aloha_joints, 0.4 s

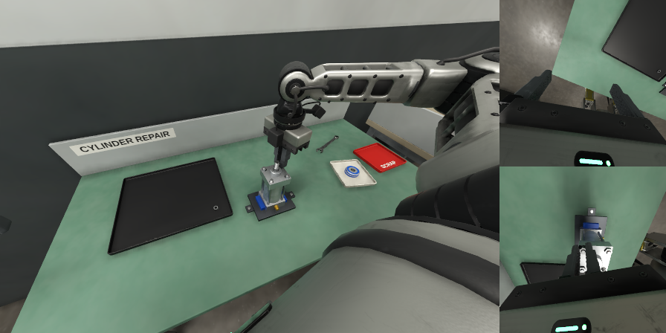R joints 107 75 -107 124 -87 87 -45, 348 -304 157, 0 0 -100, -100 -6 0, 12. L joints -31 133 36 112 123 -74 42, 395 257 253, 0 0 -100, 0 -100 0, 110. Torso joints 452. Base. Head -33 45. Camera 108 -44 477, 59 -39 -71, -54 -84 0
[-0.548, 2.325, 0.627, 1.947, 2.144, -1.299, 0.729, 1.00, 1.873, 1.311, -1.870, 2.167, -1.512, 1.525, -0.791, 0.11, 0.452, 0.000, 0.000, 0.000, -0.575, 0.784]

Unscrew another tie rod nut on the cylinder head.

[-0.550, 2.326, 0.627, 1.947, 2.143, -1.298, 0.729, 1.00, 1.870, 1.294, -1.870, 2.155, -1.512, 1.518, -1.702, 0.00, 0.452, 0.000, 0.000, 0.000, -0.573, 0.784]
